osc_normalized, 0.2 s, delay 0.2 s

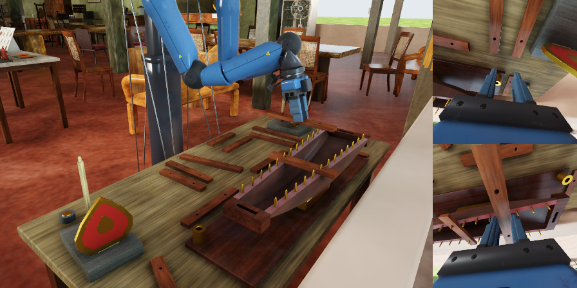R 572 -34 193, 29 0 -96, 0 100 0, 27. L 462 188 119, 31 1 -95, -4 100 -1, 35. Base. Camera 970 -924 503, -59 70 -40, 76 64 1

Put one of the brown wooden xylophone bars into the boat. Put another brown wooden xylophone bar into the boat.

[0.000, 0.000, 0.000, 0.000, 0.000, 0.000, 0.99, 0.000, 0.000, 0.000, 0.000, 0.000, 0.000, 0.25, 0.004, 0.046, 0.006]
